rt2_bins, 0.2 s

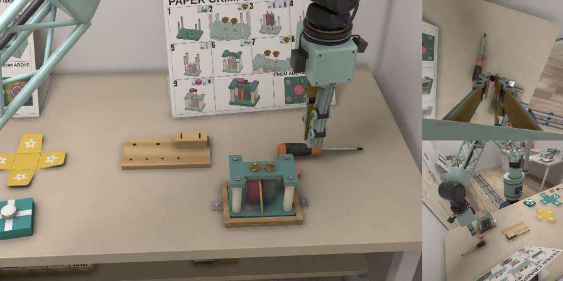R 616 -768 112, 1 -1 -100, -99 -13 -1, 15. Base. Camera -322 -510 869, 77 -3 -63, -5 -100 0

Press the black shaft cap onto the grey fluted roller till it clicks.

0 110 148 153 128 128 128 243 128 128 128
